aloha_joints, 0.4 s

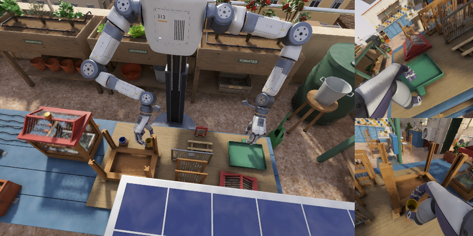R joints 43 31 -85 105 -2 -79 135, 521 -60 107, 33 39 -86, 77 -64 0, 29, tips 16 23 125, 24 67 126, 6 68 125, -10 43 56, -22 42 50. L joints 53 87 -110 100 -51 -12 148, 390 478 72, 9 -14 -99, -100 -4 -9, 46, tips 15 -16 124, 23 -77 126, 6 -77 125, -10 -40 66, -22 -39 60. Torso joints 865. Base. Camera 939 132 923, -59 -6 -81, -14 99 3
[0.919, 1.520, -1.912, 1.738, -0.897, -0.211, 2.579, 0.48, 0.015, -0.016, 0.124, 0.023, -0.077, 0.126, 0.006, -0.077, 0.125, -0.010, -0.040, 0.066, -0.022, -0.039, 0.060, 0.753, 0.534, -1.492, 1.833, -0.029, -1.370, 2.362, 0.30, 0.016, 0.023, 0.125, 0.024, 0.067, 0.126, 0.006, 0.068, 0.125, -0.010, 0.043, 0.056, -0.022, 0.042, 0.050, 0.865, 0.000, 0.000, 0.000]

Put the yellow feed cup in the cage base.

[0.919, 1.521, -1.912, 1.738, -0.897, -0.212, 2.579, 0.48, 0.015, -0.016, 0.124, 0.023, -0.078, 0.126, 0.006, -0.077, 0.125, -0.010, -0.041, 0.066, -0.021, -0.039, 0.060, 0.733, 0.520, -1.498, 1.789, -0.047, -1.345, 2.366, 0.15, 0.016, 0.037, 0.121, 0.023, 0.059, 0.124, 0.006, 0.062, 0.123, -0.010, 0.042, 0.056, -0.021, 0.041, 0.051, 0.865, 0.000, 0.000, 0.000]
